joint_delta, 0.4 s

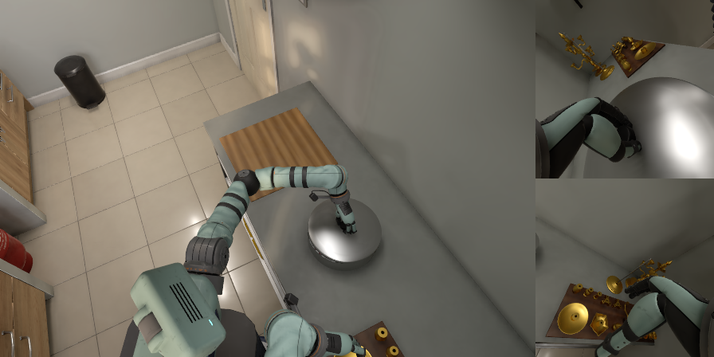R joints 144 46 -88 109 -110 97 -117, 406 22 367, 0 -1 -100, 100 0 0, 81, tips 13 -10 103, 18 89 104, 3 90 105. L joints 18 76 0 89 131 -90 -22, 456 449 99, -4 -3 -100, -61 79 0, 23, tips 14 -21 104, 18 -53 104, 4 -58 105. Torso joints 227. Base. Camera 349 -116 1232, -12 55 -82, 99 9 -9

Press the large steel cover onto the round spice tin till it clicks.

R498497499496500499499500 L500487493493486505489485t501476491i499513496m500509497
